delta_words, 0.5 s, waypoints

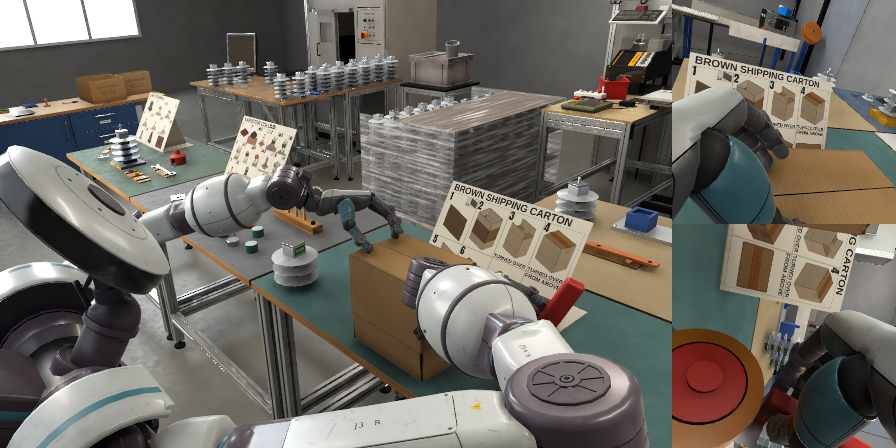R 356 594 841, 84 43 -33, 37 -1 93, 16, tips 23 41 153, 33 78 154, 9 77 153. L 78 533 1117, 55 63 -54, -76 12 -63, 70, tips 21 -12 154, 30 -103 155, 6 -103 154. Base. Camera 796, -2 41 91, 100 5 0

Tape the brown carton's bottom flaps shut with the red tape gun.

R left 30 up 27 away 17 tipnear 5 ccw 14 tipright 16 close 15t499523492i499486496m500492497 L right 1 down 8 away 1 tipaway 0 open 3t495504500i500501500m498500500 B500500500
